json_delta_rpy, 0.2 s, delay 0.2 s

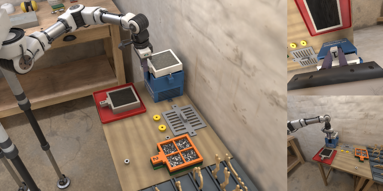R 759 30 169, 6 6 -100, -20 98 4, 19. Base. Camera 653 -978 865, 7 76 -65, 99 -14 -6

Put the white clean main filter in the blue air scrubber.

{"arm": {"position": {"x": -1.5, "y": -1.1, "z": -1.7}, "rotation": {"roll": -0.4, "pitch": 0.1, "yaw": 0.0}, "grip": 0.08}}
